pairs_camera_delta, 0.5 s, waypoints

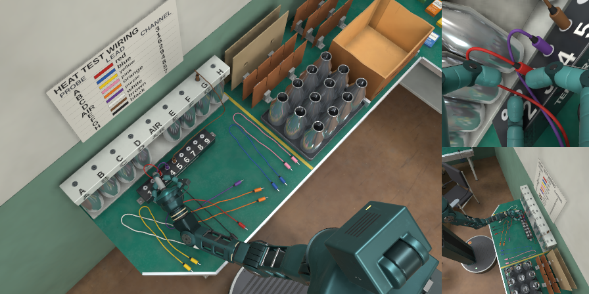R -221 109 1509, -45 -62 64, 30 56 77, 29, tips 0 -25 138, 18 10 137, -20 11 137. Base. Camera 1505, 1 -39 -92

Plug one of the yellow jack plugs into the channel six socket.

position x=-12 y=+69 z=-89 rotation rx=+25.0 ry=+24.2 rz=-17.4 grip=-3 thumb thumb_x=+0 thumb_y=+3 thumb_z=-2 index index_x=+1 index_y=+0 index_z=-1 middle middle_x=+1 middle_y=-1 middle_z=-1 | base forward=+0 left=+0 turn_left=+0.0
